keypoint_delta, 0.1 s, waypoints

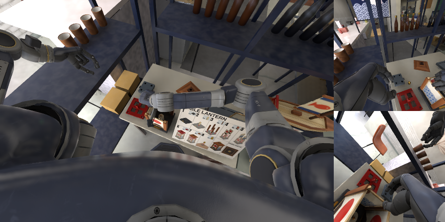R -98 569 285, 7 96 27, -91 -5 42, 24, tips 15 27 125, 24 66 125, 6 66 125, -10 41 64, -21 39 58. L -342 403 383, 48 87 -15, -30 0 -95, 24, tips 15 -27 125, 24 -66 125, 6 -67 125, -10 -40 66, -22 -40 59. Base. Head 8 67. Camera 806, 0 92 39, 100 0 0

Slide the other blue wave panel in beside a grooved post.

R499461500495501499503501495t500499500i500500500m500500500r500500501l500500501 L501499500496502496499502504t500500500i500500500r500498498l500500500 B500500500 E497497
